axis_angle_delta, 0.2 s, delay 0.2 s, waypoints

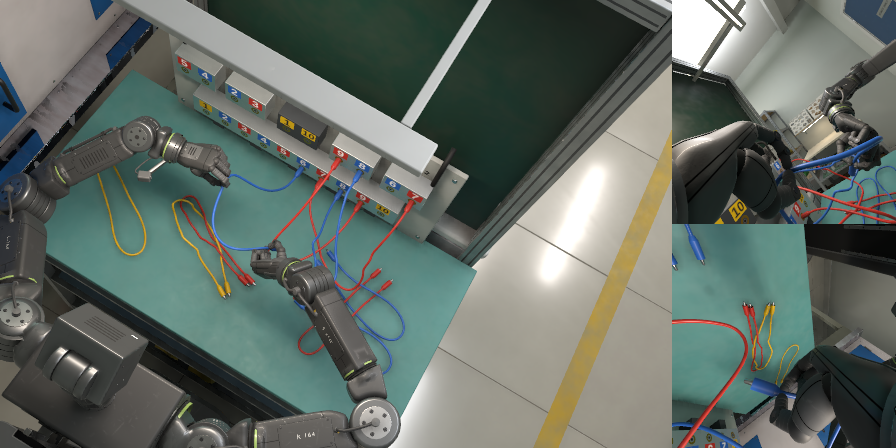R 500 -79 232, 72 61 -33, -65 45 -61, 0, tips 15 31 90, 16 44 92, 5 38 53, -8 36 47, -18 35 43. L 543 49 320, 9 -73 -68, -14 67 -73, 0, tips 16 -29 91, 19 -43 92, 6 -38 53, -9 -36 47, -18 -35 42. Base. Camera 16 -312 1710, 38 8 -92, 49 -86 13

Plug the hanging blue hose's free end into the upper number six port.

right position: 5.3 -7.3 4.0; rotation: -0.61 -0.67 0.43 22.7; gripper: 0.1; thumb: 0.1 1.2 -0.6; index: 0.3 -1.2 -0.8; middle: 0.0 0.0 -0.1; ring: 0.0 0.1 -0.1; little: 0.0 0.0 0.0
left position: 0.6 -3.1 0.0; rotation: 0.01 0.02 1.00 11.2; thumb: -0.1 -0.8 -0.4; index: -0.2 0.8 -0.5; middle: 0.0 0.0 0.0; ring: 0.0 0.0 0.0; little: 0.1 0.1 0.1
base: 0.0 0.0 0.0
